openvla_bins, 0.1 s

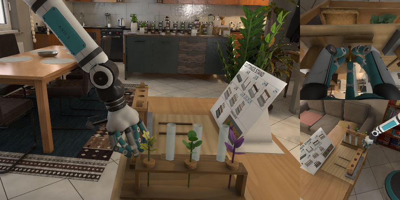R -49 153 788, 30 89 34, 78 -44 45, 26, tips 0 -21 147, 20 -6 146, 12 17 147, -12 17 146, -20 -6 147. Base. Camera 475, 2 -95 -32

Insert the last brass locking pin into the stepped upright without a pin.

128 129 128 128 128 128 42 128 128 128 128 128 128 128 128 128 128 128 128 128 128 128 128 128 128
